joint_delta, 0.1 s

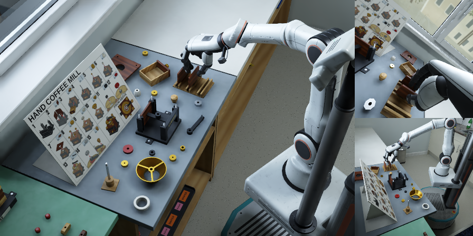R joints 7 3 119 47 30 -81, 634 34 85, 15 6 -99, 91 38 16, 23, tips 22 44 177, 33 89 178, 9 88 178, -14 57 93, -30 55 84. Torso joints 346. Base. Camera -440 980 1389, 52 -42 -74, -63 -78 -1

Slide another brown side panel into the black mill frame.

R500503505518494484501t500500500i500500500m500501501r500500500l500500500 B500500500
